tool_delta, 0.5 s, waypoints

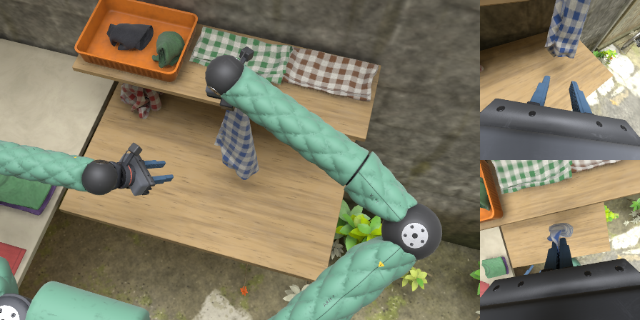R -4 1158 774, 10 94 33, 96 -1 -27, 2. L -203 1382 688, 69 61 39, 50 0 -87, 39. Base. Camera 1705, 0 89 46, 100 -1 0

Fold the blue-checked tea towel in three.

R500500500500500500503 L500500500 B500500500
